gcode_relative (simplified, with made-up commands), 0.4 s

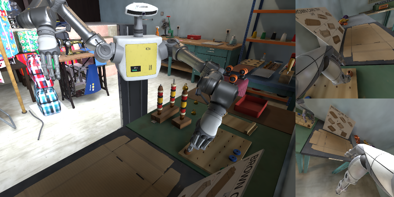R 424 -473 1079, 0 0 -100, 100 0 0, 104, tips 9 -10 133, 25 112 135, 7 113 135, -11 113 131. L 782 -21 857, -23 -27 -94, -75 66 0, 22, tips 14 -24 134, 16 -78 136, 7 -47 80, -11 -44 71. Base. Camera 1205 -360 1305, -84 31 -44, 34 94 1

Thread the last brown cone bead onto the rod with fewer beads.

T2 G91 G1 X-2.6 Y-3.3 Z-24.4 A0.1 B0.1 C0.5 S22.3
